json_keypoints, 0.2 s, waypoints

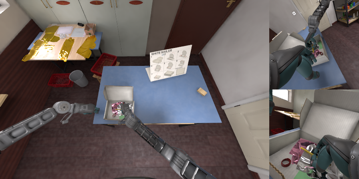R 420 116 810, 12 35 -93, 97 15 18, 0, tips 18 37 106, 19 55 107, 7 44 66, -10 41 59. L 370 322 908, 1 1 -100, -22 98 0, 34, tips 15 -22 124, 24 -71 125, 6 -71 125, -10 -40 66. Base. Head 0 64. Camera 222 0 1621, 44 0 -90, 0 -100 0
{"right": {"points": [405.8, 74.1, 921.5, 410.0, 114.7, 808.2, 429.5, 117.6, 811.8], "thumb": [18.0, 37.4, 105.6], "index": [18.9, 54.7, 106.8], "middle": [6.5, 44.1, 66.5], "ring": [-10.1, 41.5, 59.0]}, "left": {"points": [368.5, 320.9, 1027.7, 363.9, 347.9, 907.8, 375.5, 295.6, 907.6], "thumb": [14.8, -22.4, 124.4], "index": [23.5, -71.2, 125.2], "middle": [6.3, -70.9, 125.1], "ring": [-9.9, -39.6, 66.0]}, "base": [0.0, 0.0, 0.000], "head": [-0.001, 1.115]}

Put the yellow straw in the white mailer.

{"right": {"points": [405.9, 73.7, 921.6, 405.3, 113.7, 807.4, 434.5, 118.0, 812.7], "thumb": [18.0, 28.4, 107.6], "index": [18.0, 64.4, 108.3], "middle": [6.5, 43.5, 72.8], "ring": [-10.1, 40.4, 65.2]}, "left": {"points": [368.6, 320.9, 1027.7, 364.0, 347.9, 907.9, 375.5, 295.6, 907.6], "thumb": [15.6, -22.1, 124.9], "index": [23.5, -71.0, 125.2], "middle": [6.3, -71.7, 124.6], "ring": [-9.9, -39.6, 66.1]}, "base": [0.0, -0.1, 0.000]}
